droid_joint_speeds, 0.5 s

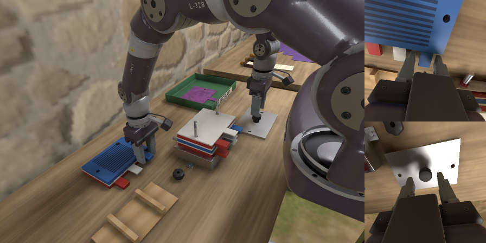R joints 16 38 24 127 1 -9 -17, 294 -257 886, -1 0 -100, 1 -100 0, 50. L joints -9 56 29 63 0 33 10, 521 114 851, -1 0 -100, 1 -100 0, 41. Torso joints 793. Base. Camera 109 478 1324, 49 -67 -56, -83 -55 -6

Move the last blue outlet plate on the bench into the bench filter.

[0.00, 0.00, 0.00, 0.00, 0.00, 0.00, 0.00, 0.47, 0.00, 0.00, -0.01, 0.00, 0.00, 0.01, 0.00, 0.99, 0.000, 0.000, 0.000, 0.000]
